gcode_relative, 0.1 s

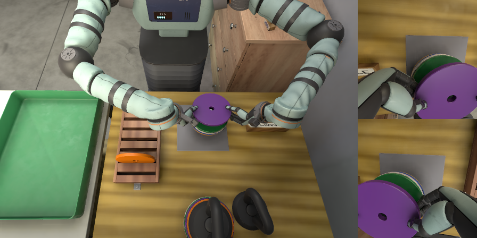R 462 79 125, -68 67 -30, 21 -21 -96, 3, tips 12 33 103, 20 48 105, 5 49 105. L 461 193 125, -64 -71 -29, -20 -21 96, 3, tips 12 -33 104, 20 -48 105, 6 -49 107. Base. Camera 773 9 715, -42 2 -91, 0 100 2

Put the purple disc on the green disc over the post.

T1 G91 G1 X-0.2 Y-0.4 Z-2.5 A0.0 B0.0 C0.0 S0.0
T2 G91 G1 X-0.2 Y-0.4 Z-3.2 A0.0 B0.0 C0.0 S0.0
